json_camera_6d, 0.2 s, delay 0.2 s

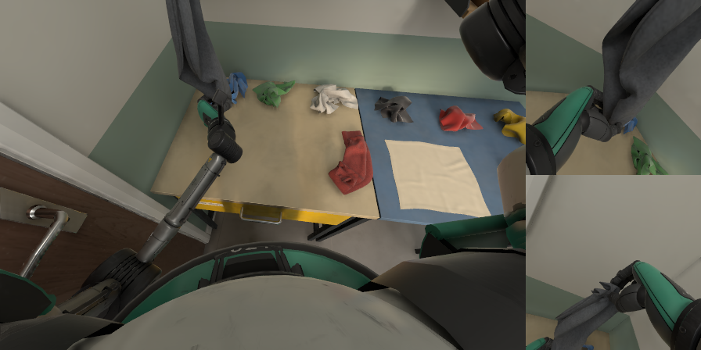R -143 -352 258, -48 28 83, -83 -45 -33, 0, tips 15 45 122, 21 60 126, 4 59 126, -13 52 122, -28 54 109. L -120 -236 533, 32 -68 66, 94 30 -15, 18, tips 15 -32 124, 21 -64 125, 4 -65 125, -13 -63 122, -28 -64 109. Base. Head -8 57. Camera 1321, 1 -47 -88
{"right": {"position": [-0.143, -0.352, 0.258], "rotation": [-0.284, 0.847, -0.450, -0.828, -0.453, -0.331], "gripper": 0.000, "thumb": [0.015, 0.045, 0.122], "index": [0.021, 0.060, 0.126], "middle": [0.004, 0.059, 0.126], "ring": [-0.013, 0.052, 0.122], "little": [-0.028, 0.054, 0.109]}, "left": {"position": [-0.120, -0.236, 0.533], "rotation": [0.096, -0.670, -0.736, 0.944, 0.296, -0.147], "gripper": 0.018, "thumb": [0.015, -0.032, 0.124], "index": [0.021, -0.064, 0.125], "middle": [0.004, -0.065, 0.125], "ring": [-0.013, -0.063, 0.122], "little": [-0.028, -0.064, 0.109]}, "base": [0.000, 0.000, 0.000], "head": [-0.132, 1.001]}

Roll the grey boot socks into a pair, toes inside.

{"right": {"position": [-0.143, -0.352, 0.258], "rotation": [-0.284, 0.847, -0.450, -0.827, -0.454, -0.331], "gripper": 0.000, "thumb": [0.019, 0.067, 0.111], "index": [0.020, 0.042, 0.118], "middle": [0.005, 0.050, 0.121], "ring": [-0.013, 0.052, 0.122], "little": [-0.028, 0.054, 0.109]}, "left": {"position": [-0.120, -0.236, 0.533], "rotation": [0.096, -0.670, -0.736, 0.944, 0.296, -0.147], "gripper": 0.003, "thumb": [0.016, -0.045, 0.121], "index": [0.021, -0.056, 0.123], "middle": [0.004, -0.060, 0.124], "ring": [-0.013, -0.058, 0.122], "little": [-0.028, -0.060, 0.109]}, "base": [0.000, 0.000, 0.000], "head": [-0.132, 1.001]}
